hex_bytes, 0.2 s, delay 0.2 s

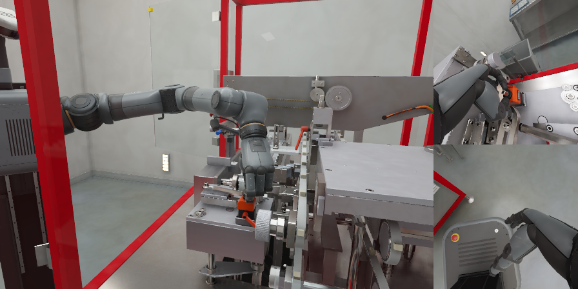R -759 875 682, 43 69 58, -3 66 -75, 96, tips 17 -13 122, 29 106 124, 6 107 125, -18 107 121. L 78 259 583, 0 100 1, -13 -1 99, 6, tips 15 -30 108, 25 -62 109, 6 -44 69, -13 -40 61. Camera 1356, 0 23 97, 100 -1 0

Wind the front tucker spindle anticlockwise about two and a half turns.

8008008008008008000008008008008008008008008008008008008008048188047FD8163CDFFF8008008008008008008008007EE8007F97F4
